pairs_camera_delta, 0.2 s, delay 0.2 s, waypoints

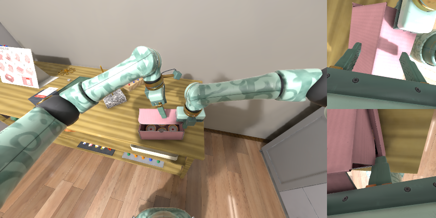R 103 81 529, -6 61 79, 100 3 6, 0. L 2 -5 478, 26 66 70, -2 73 -68, 79. Base. Head 0 46. Camera 549, 0 -69 -72

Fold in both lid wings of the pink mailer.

R: position x=+10 y=-10 z=+7 rotation rx=-2.9 ry=-10.0 rz=+9.2 grip=+12 | L: position x=+0 y=+0 z=+0 rotation rx=-0.3 ry=-0.2 rz=-0.4 | base forward=+0 left=+0 turn_left=+0.0 | head pan=-0.1 tilt=+0.0
